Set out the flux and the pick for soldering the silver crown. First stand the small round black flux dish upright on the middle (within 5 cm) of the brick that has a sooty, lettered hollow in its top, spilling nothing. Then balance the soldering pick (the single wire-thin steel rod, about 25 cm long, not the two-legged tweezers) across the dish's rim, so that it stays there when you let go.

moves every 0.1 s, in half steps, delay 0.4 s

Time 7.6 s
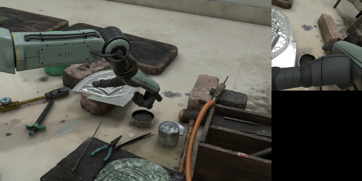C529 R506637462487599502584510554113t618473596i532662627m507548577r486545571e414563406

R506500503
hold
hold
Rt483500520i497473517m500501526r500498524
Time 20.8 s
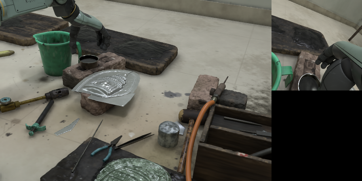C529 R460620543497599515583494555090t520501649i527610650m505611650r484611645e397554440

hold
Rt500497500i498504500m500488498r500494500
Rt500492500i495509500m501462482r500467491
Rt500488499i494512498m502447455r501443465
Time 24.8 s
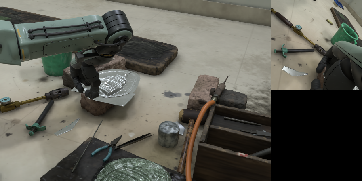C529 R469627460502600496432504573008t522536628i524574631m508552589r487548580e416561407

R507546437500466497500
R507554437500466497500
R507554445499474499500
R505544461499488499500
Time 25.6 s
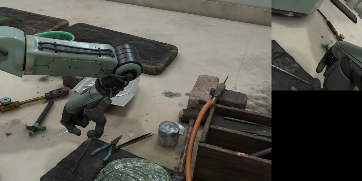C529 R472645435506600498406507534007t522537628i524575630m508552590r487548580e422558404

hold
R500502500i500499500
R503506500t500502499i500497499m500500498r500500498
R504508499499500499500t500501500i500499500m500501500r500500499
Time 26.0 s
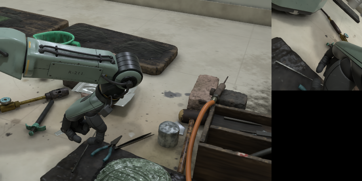C529 R472647433507600498406507534007t522537628i524575630m508552590r487548580e423558403

R503508497i500501500
R501508499m500500501r500500501
R500508500
R500510500
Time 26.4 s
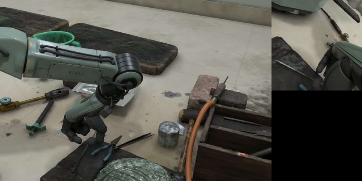C529 R473648433507600498406508534006t522538628i524573630m508552589r487548579e423557403

R501508501
R500508500
R500510500
R500510500
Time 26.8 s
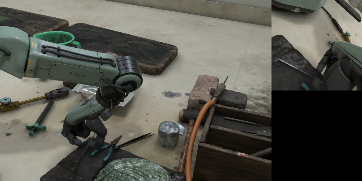C529 R473650433508600497406508534006t522538628i524575630m508553590r487548580e424556403

R500498500
Ri499500502
hold
hold
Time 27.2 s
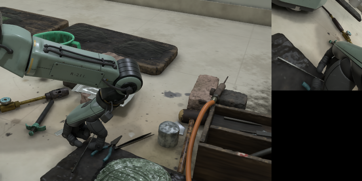C529 R473652433507600497406508534006t522538628i524574629m508552590r487548580e426554404

hold
hold
R499502499t500502500i500497500
Rt500504500i501495500
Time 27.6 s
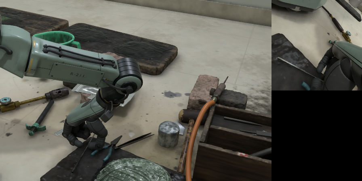C529 R473651433508600497406508534006t522538628i524575630m508552590r487548580e426555404

hold
Rt500503500i501496500
Rt500502500i500496500
Rt500503500i500496500
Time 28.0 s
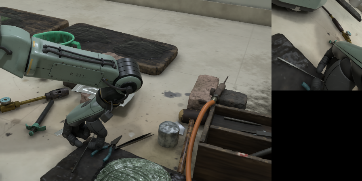C529 R473651433508600497406508534004t522539628i524573630m508552590r487548580e425555404

Rt500503501i500496501
Rt500504500i500496500
Rt500504500i500497500
R501502499t500504500i500498500
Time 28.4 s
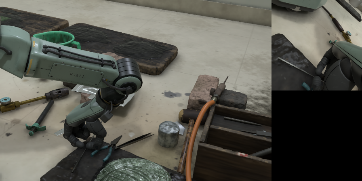C529 R473651433508600497406508534000t522543628i525567630m508552590r487548580e425555404

Rt500501499
R500504500t501502497i501497498m500500497r500500497
Rm500499496r500500496
Rt501504498i501496498m500500496
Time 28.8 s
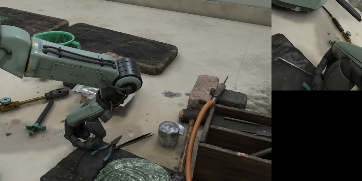C529 R473651433508600497406508534000t522547629i525564631m508552590r487548580e425555404

Ri500497499m500500496r500500497
R500496500m500500496r500500497
R500488500m500500496r500500497
R500474503500502500500m500500496r500501497
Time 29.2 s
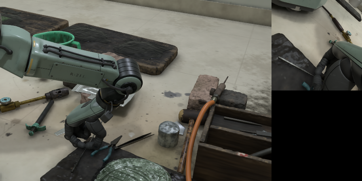C529 R473652433508600497406508534000t523546628i526563630m508552586r487548576e426555404

R499454514499506501500
R497442532499512501500m500501498r500501497
R495440556501522501500
R492444575503530503500
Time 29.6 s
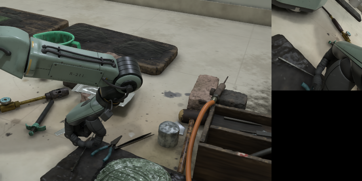C529 R473650433508600497406508534000t522546629i525563630m508552581r487549573e425556404

R492450580501534504500
R492458580501536504500
R492466580503536503500
R492474578506536503500
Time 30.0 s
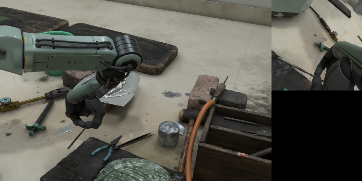C529 R472637442507600497412508546000t522546629i525563630m508553579r487550570e420559404

R492482578506536503500
R494486576504536502500
R494492576504536502500
R494496576504536502500
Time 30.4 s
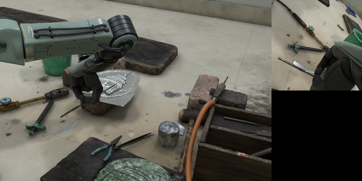C529 R470629460503600496427505568000t522546629i525563630m508553579r487550569e418560408

R492498575506536500500
R491498576506536500500
R491500576506538500500
R492502578506538500500
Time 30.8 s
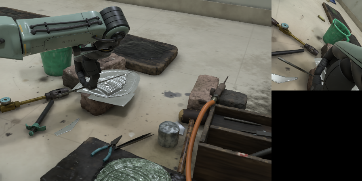C529 R468626477500600497448503586000t522546629i525563630m508553579r487550569e415560412

R492500580504536499500
R492500583504536499500
R490500587506536497500
R489500594506536497500
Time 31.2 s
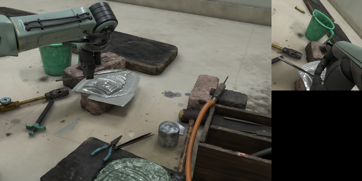C529 R467626493499600500474500597000t522546629i525563630m508553579r487550569e411561415

R488498600504534499500
R490502599504528499500
R490508587503518497500
R491512576503510497500
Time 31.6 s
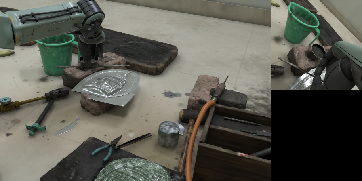C529 R465626512499600502501498600000t522546629i525563630m508553579r487550569e407561422

R494518559
R498522542
R499516523
R500506508
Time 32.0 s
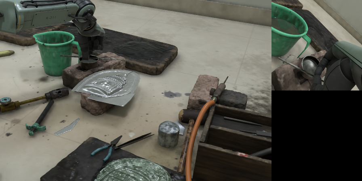C529 R462628532500600504519497598000t522546629i525563630m508553579r487550569e408554434

hold
hold
hold
R499502499501500499500
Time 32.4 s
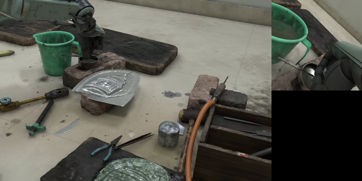C529 R462631540500600504520496598000t522546629i525563630m508553579r487550569e412543444

R496506498
R497510500
R500508500
R500506500
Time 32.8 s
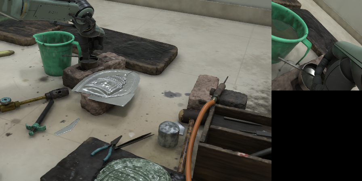C529 R462632540501600505520495598000t522546629i525563630m508553579r487550569e411543444

R500504500
R500502500
hold
hold
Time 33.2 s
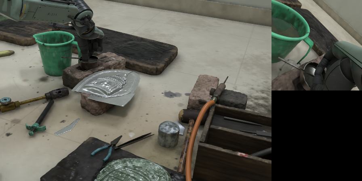C529 R461633540501600505520495598000t522546629i525563630m508553579r487550569e411543444

Rt500503499i500498500r500501500
R500498500t500501500i500499500r500501500
R500496500t500499500i500501500r500499500
R500490500r500499500
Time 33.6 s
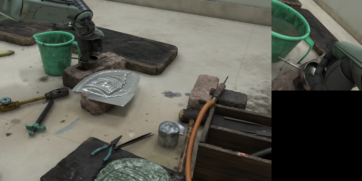C529 R461634540501600505519494598000t522546629i525564630m508553579r487550569e412543445

R500478500t500497500i499504500m500500502r500499503
R499466499t500494500i499507500r500499506
R497452494t500491500i499510500m500497505r500499507
R495442491t500489501i499511500m500498506r500499506
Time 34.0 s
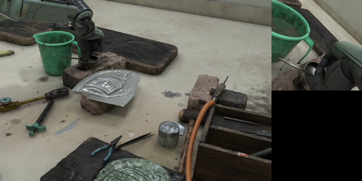C529 R461633540501600505519495598000t522546629i525564631m508553579r487550569e411543444

R491442484t500489502i499511500m500500507r500500504
R484448474t500492500i499508500m500502505
R479454468t500496499i499505500
R477460466r500500501
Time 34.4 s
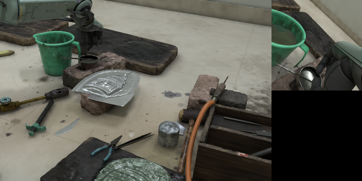C529 R461624539501600506520494598005t522538629i524573631m508551583r487548576e408549440

R479466468m500500501
R487478477
hold
hold
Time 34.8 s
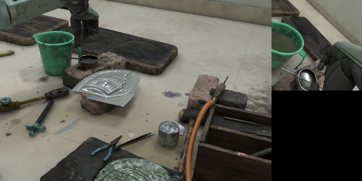C529 R457613533502600506520494598020t522529629i523583631m508553589r487548579e403557433

hold
hold
hold
hold
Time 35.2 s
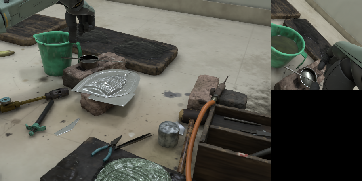C529 R455609529501600506520494598020t522529629i523584631m508553590r487548580e400561428

hold
hold
hold
hold
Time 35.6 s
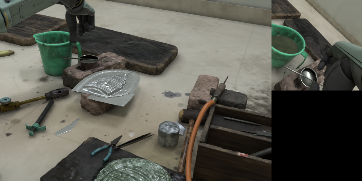C529 R455609529501600505519495598020t522529629i523584631m508553590r487548580e400561429

hold
hold
hold
hold
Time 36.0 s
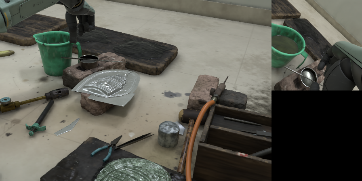C529 R455609530501600505519495598020t522529629i523584631m508553590r487548580e400561429

hold
hold
hold
hold
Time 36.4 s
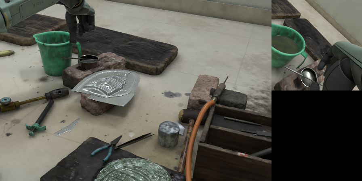C529 R455609530501600505519495598020t522529629i523584631m508553590r487548580e400561429

hold
hold
hold
hold
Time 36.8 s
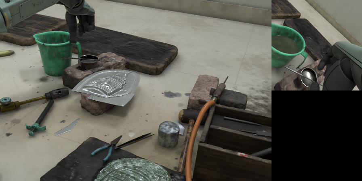C529 R455609530501600505519495598020t522529629i523584631m508553590r487548580e400561429

done
